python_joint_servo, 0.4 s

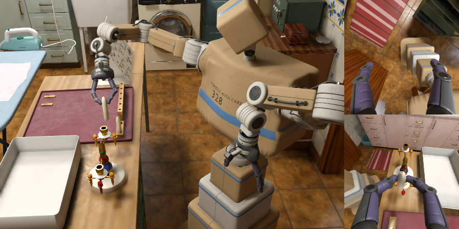R joints 108 82 -90 98 -62 36 153, 425 -375 1093, 40 67 -63, 86 -52 0, 15, tips 0 -16 146, 0 15 147. L joints 139 35 -113 140 -64 30 -76, 261 227 1041, 0 0 -100, 0 -100 0, 126, tips 0 75 146, 0 -74 147. Torso joints 503. Base. Camera 957 760 1894, -50 -64 -58, -79 62 -1
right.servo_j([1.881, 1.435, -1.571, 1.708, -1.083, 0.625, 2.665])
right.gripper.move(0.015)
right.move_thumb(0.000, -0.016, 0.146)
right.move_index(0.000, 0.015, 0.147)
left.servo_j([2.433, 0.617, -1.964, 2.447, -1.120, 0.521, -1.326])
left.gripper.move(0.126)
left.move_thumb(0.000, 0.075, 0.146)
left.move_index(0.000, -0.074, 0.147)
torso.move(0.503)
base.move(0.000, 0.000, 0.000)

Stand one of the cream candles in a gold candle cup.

right.servo_j([1.820, 1.302, -1.593, 1.566, -1.041, 0.676, 2.574])
right.gripper.move(0.000)
right.move_thumb(0.000, 0.000, 0.139)
right.move_index(0.000, -0.008, 0.136)
left.servo_j([2.436, 0.618, -1.961, 2.452, -1.119, 0.523, -1.320])
